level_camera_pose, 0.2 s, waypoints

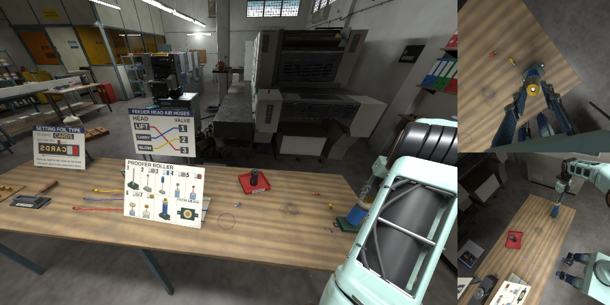R 593 512 421, 0 100 0, 85 0 -53, 38. Base. Camera 730, 0 56 83, 100 0 0
R648628355500600500585500447038 B500500500

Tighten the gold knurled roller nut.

R648628355500600500595500468038
